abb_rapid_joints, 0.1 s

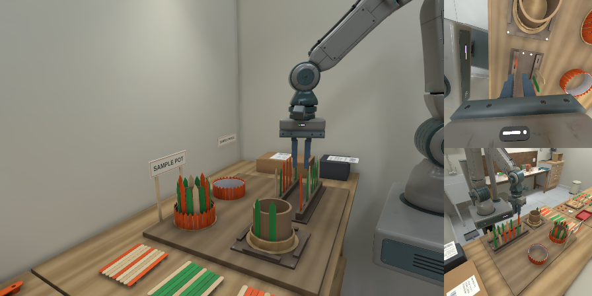R joints -16 3 11 131 -1 46 -83, 361 152 169, 1 0 -100, 93 36 1, 18. Torso joints 480. Camera 110 801 363, 61 -76 -21, -78 -62 -4
MoveAbsJ [-16.4,3.0,10.7,130.9,-0.9,45.7,-83.3], vmax, fine, tool0;
g_MoveTo 17.9;
Set_torso [479.9];

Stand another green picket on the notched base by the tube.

MoveAbsJ [-13.9,2.0,8.3,133.9,-0.6,43.8,-79.4], vmax, fine, tool0;
